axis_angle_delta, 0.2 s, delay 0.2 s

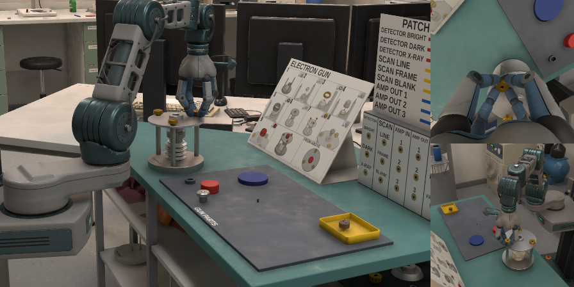R 473 407 159, 0 0 -100, -92 -40 0, 22, tips 0 -20 158, 20 0 158, 0 22 158, -22 0 158. Base. Camera 216 -1446 625, 16 94 -29, 99 -16 2

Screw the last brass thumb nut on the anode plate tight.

position: 0.0 0.0 0.0; rotation: 0.00 0.00 -1.00 26.9; gripper: 0.6; thumb: 0.0 0.7 -0.6; index: -1.3 0.0 -0.9; middle: 0.0 -1.4 -0.9; ring: 1.5 0.0 -1.0
base: 0.0 0.0 0.0
